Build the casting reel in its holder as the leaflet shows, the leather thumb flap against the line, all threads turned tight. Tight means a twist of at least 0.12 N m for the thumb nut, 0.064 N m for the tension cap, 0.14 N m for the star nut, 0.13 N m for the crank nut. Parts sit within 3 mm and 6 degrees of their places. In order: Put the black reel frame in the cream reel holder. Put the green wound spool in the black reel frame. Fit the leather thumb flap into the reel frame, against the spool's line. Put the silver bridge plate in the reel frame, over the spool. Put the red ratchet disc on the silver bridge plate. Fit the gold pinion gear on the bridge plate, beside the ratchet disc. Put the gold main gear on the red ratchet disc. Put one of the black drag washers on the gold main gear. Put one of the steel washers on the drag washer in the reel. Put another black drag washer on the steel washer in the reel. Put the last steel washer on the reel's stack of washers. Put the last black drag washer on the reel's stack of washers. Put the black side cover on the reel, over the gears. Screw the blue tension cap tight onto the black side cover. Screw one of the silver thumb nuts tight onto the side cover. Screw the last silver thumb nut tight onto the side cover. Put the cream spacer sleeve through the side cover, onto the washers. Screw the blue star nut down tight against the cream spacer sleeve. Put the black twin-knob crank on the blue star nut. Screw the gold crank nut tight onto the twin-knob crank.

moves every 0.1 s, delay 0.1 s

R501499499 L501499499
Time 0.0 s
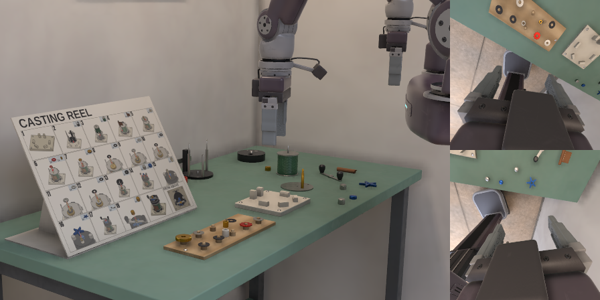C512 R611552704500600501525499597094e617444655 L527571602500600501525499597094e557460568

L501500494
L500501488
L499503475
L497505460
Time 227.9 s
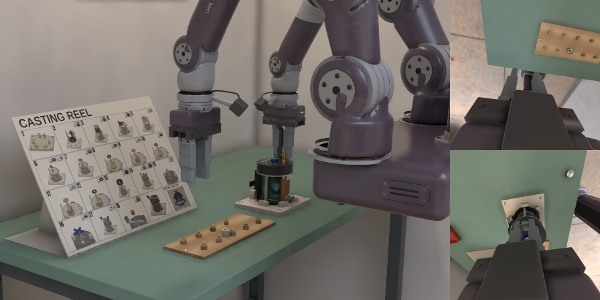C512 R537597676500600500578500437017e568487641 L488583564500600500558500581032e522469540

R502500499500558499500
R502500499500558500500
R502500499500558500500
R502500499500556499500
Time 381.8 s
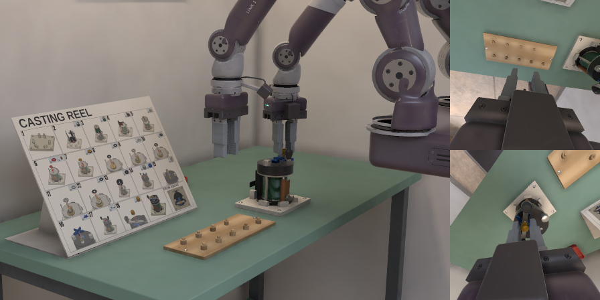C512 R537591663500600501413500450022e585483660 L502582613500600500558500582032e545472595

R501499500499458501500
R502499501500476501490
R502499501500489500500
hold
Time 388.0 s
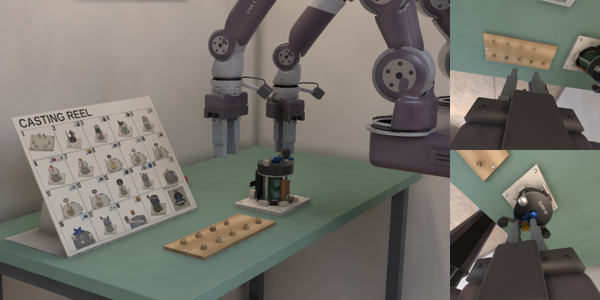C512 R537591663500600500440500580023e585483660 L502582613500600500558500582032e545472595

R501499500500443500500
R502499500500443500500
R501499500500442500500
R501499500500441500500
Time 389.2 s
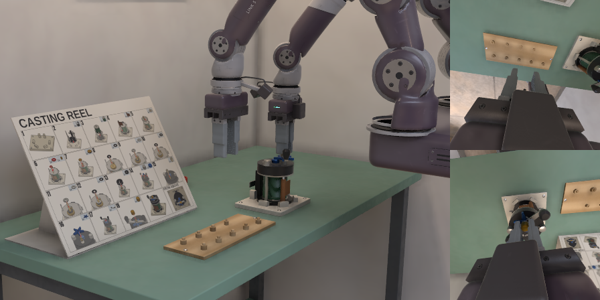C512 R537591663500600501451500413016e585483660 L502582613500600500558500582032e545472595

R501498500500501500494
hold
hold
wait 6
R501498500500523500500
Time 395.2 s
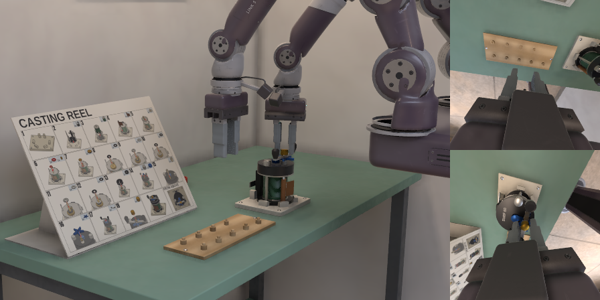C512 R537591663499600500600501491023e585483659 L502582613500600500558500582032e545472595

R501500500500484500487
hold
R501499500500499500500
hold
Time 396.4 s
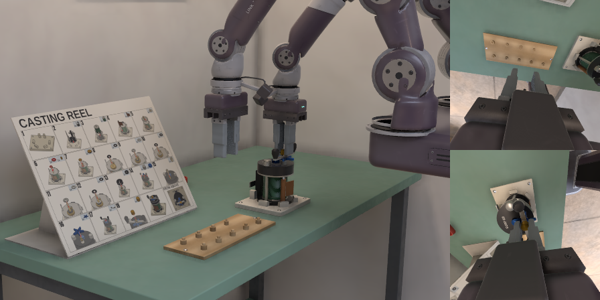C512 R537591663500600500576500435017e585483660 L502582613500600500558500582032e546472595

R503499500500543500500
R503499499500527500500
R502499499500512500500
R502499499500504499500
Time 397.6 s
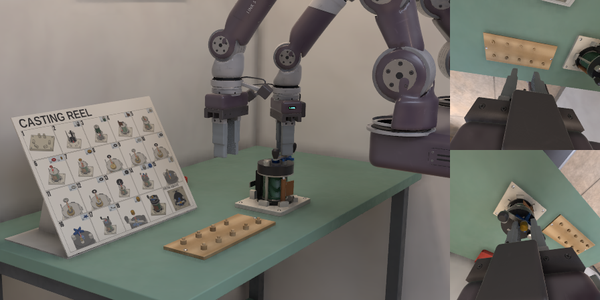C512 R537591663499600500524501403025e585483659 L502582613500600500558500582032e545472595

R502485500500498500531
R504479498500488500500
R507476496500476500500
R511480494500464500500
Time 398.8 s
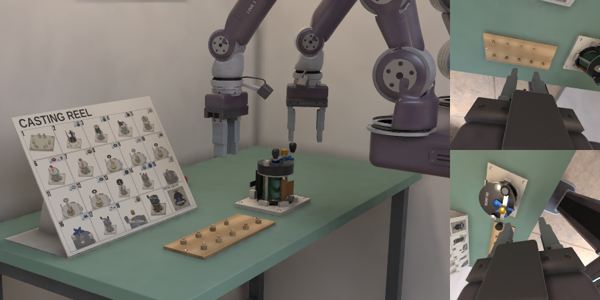C512 R549582655499600500600501504056e596473655 L502582613500600500558500582032e545472595

R504522499500452499500
R503521499500457499500
R502519499500465500500
R501513500500475501500
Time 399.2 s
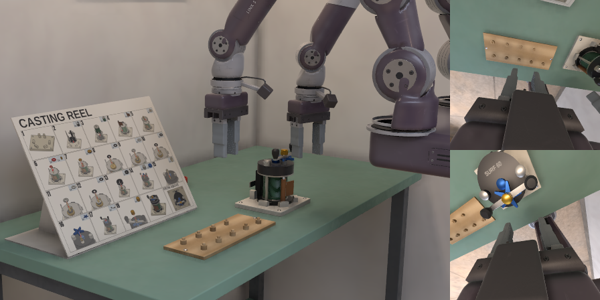C512 R551591654500600500576500566056e592478655 L502582613500600500558500582032e545472595

R501508500500484501500
hold
R502500500500498500500
hold
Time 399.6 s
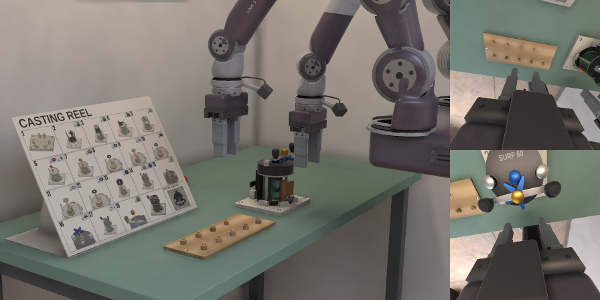C512 R551596654499600501556500583056e589480655 L502582613500600500558500582032e545472595

hold
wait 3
R502501501501500502460
R503504503504500505460
R504507505507501510460
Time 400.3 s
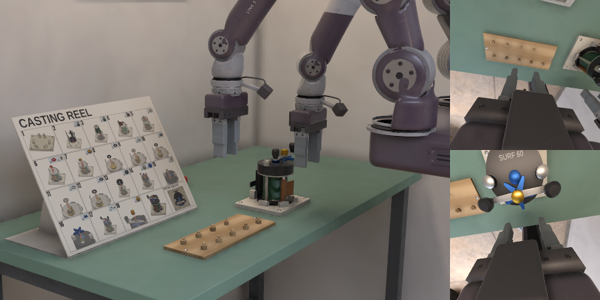C512 R551596654499600501556500583047e590480655 L502582613500600500558500582032e545472595

R505509505509501513483
R505510504510500515500
R504511503510500516500
R503510504511500516500
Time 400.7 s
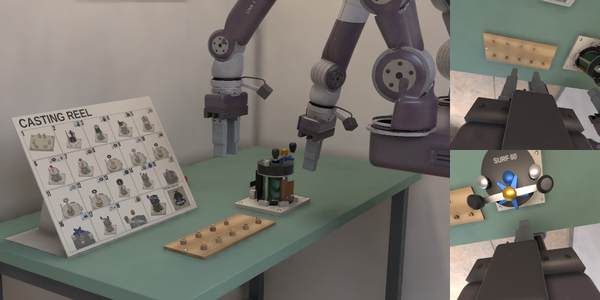C512 R552600656482598512556500583000e595482652 L502582613500600500558500582032e545472595

R503511506511501516500e541533496 Le500499500
R501515508510501515500
R498519508508500512500e503525495
R494520508506500509500e484517494
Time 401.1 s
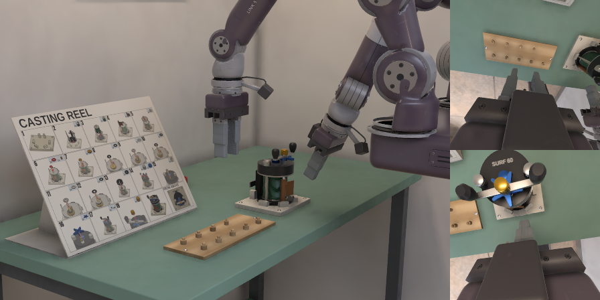C512 R553605658462589526557500582000e611496649 L502582613500600500558500582032e545473595

R492521507504500507500e480517496 Le499499500
R493516505e486515498
R497509504501500502500e492509499
R500504502
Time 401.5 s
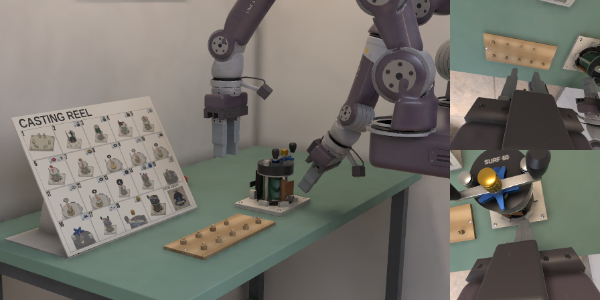C512 R549613660454583532557500582000e605503648 L502582613500600500558500582032e545472595

R502501501
hold
hold
hold
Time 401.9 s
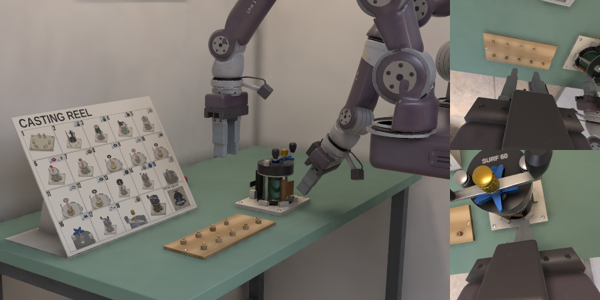C512 R549614661453582532557500582000e604504648 L502582613500600500558500582032e545472595

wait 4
R499500502
R496500503
R496500503e493500501
R496499503e493500500
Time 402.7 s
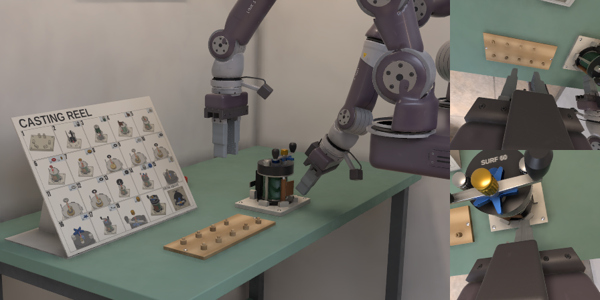C512 R548615662453582532557500582000e603504648 L502582613500600500558500582032e545472595

R496499503e494500501
R497499502e494500501 Le501502499
R498499502e494499500
R499499502500500501500e496500500
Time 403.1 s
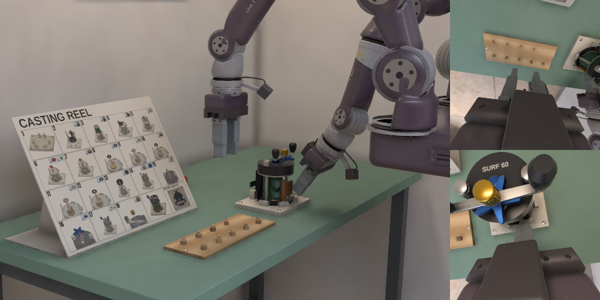C512 R546615663453582532557500582000e600504649 L502582613500600500558500582032e545472595

R500499501e498501500
Re499501499
hold
hold
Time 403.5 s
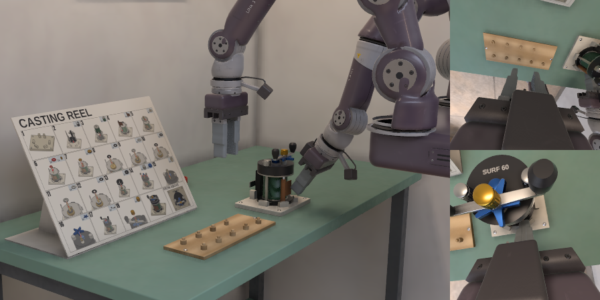C512 R546615663453582532557501582000e599503649 L502582613500600500558500582032e545472595

R506498497
R511496494500500499500
R514492491498500496500e500485497 Le500501500
R515488491495500491500
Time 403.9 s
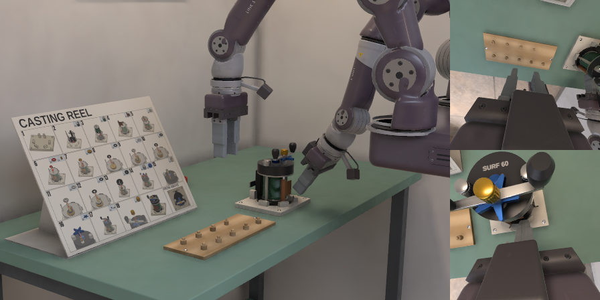C512 R548614662453582532557500582000e600502648 L502582613500600500558500582032e545472595

R513484491492500487500
R511483492490500486500
R507489495493500490500e494481505
R504495498e506496503 Le502500499
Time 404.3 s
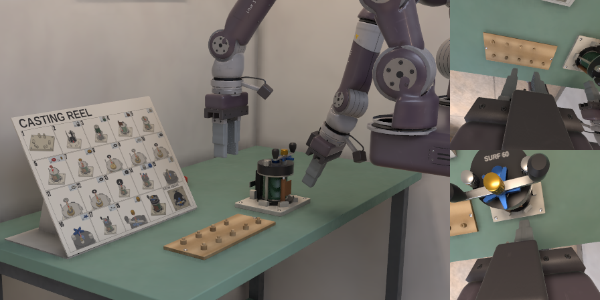C512 R553608658466591523556500583000e597491649 L502582613500600500558500582032e545472595

Re513505502 Le501499500
Re515507502 Le499498500
R502500500
R502499500500500499540
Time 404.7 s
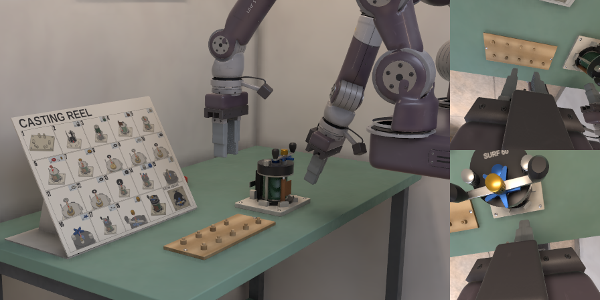C512 R553607658470593521556500583000e601492650 L502582613500600500558500582032e545472595

R502493498496500494540e498493503
R502485494492500488540e482478505 Le499500500
R499481493490500486517
R497482495491500486500
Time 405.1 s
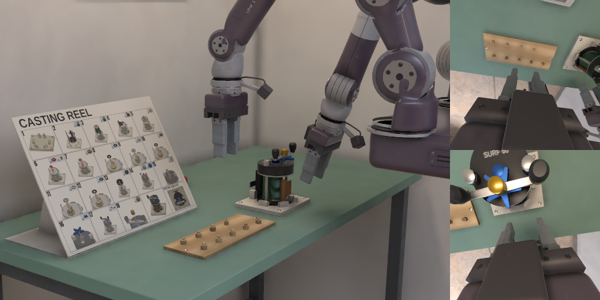C512 R554604657477596516556500583050e599488651 L502582613500600500558500582032e545472595

R495485495491500487500
R495486495492499489500
R497489496494499492500
R499491497495500495500
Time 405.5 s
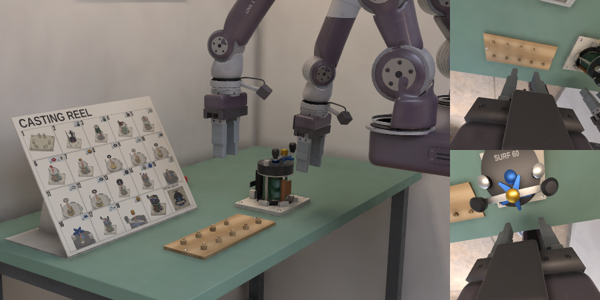C512 R551598655495600504556499583056e587479654 L502582613500600500558500582032e545472595

R500495498497500497500
hold
hold
hold
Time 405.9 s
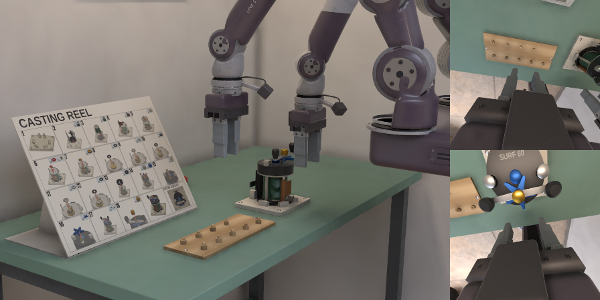C512 R551595654500600500556500583056e587479655 L502582613500600500558500582032e545472595

hold
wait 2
R502500501
hold
hold
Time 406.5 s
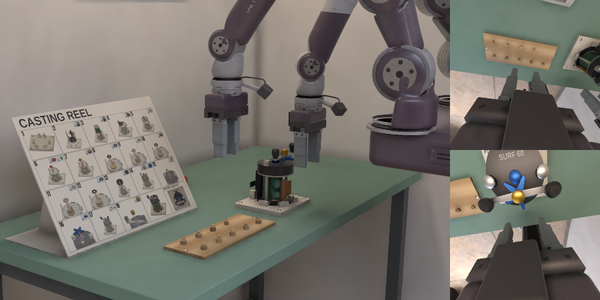C512 R551596654500600500556500583056e587479655 L502582613500600500558500582032e545472595

R501499501
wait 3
R501494500
R503489500
R512487499
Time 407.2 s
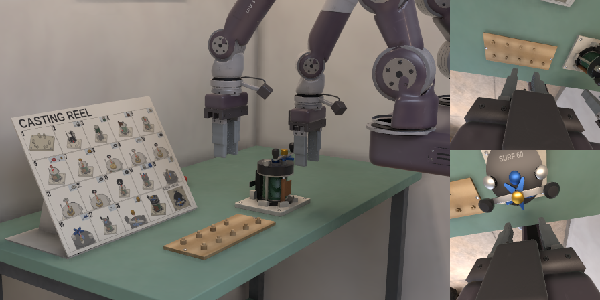C512 R551594654500600500556500583056e587478655 L502582613500600500558500582032e545472595

R522489498
R526493498
R525497499
R518500499
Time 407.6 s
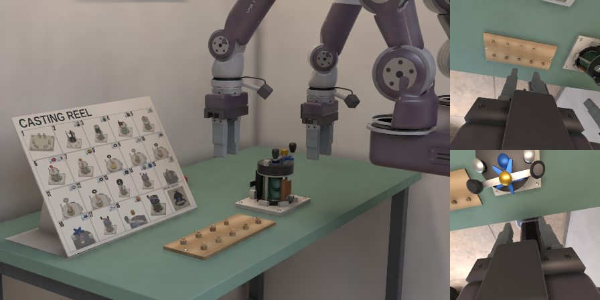C512 R559591654500600500556500583056e593473655 L502582613500600500558500582032e545472595

R512501499
hold
R503499500
hold
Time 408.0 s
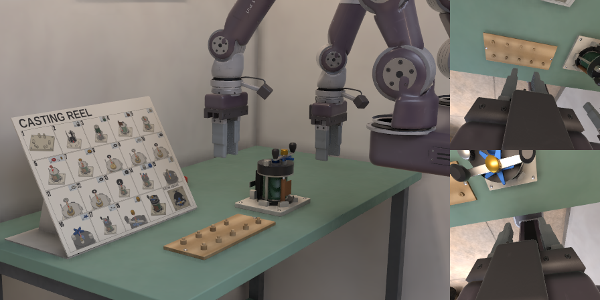C512 R563591653500600500556500583056e595472654 L502582613500600500558500582032e545472595

hold
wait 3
R500499499
hold
hold
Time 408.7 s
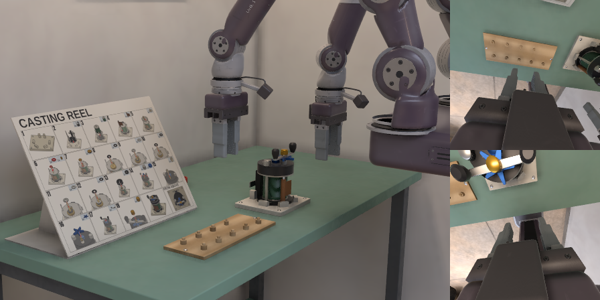C512 R562591653500600500556500583056e595472654 L502582613500600500558500582032e545472595

hold
hold
hold
hold
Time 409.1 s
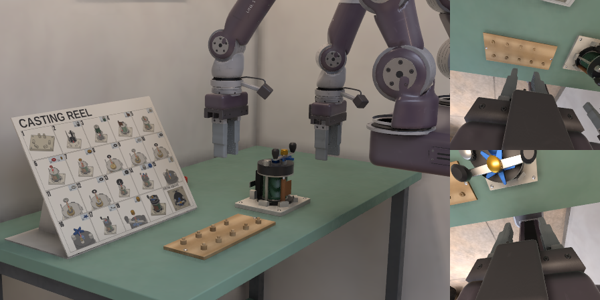C512 R562591653500600500556500583056e595472654 L502582613500600500558500582032e545472595

hold
hold
hold
hold
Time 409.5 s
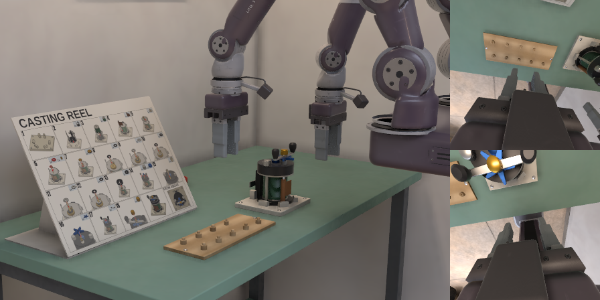C512 R562591653500600500556500583056e595472654 L502582613500600500558500582032e545472595

done
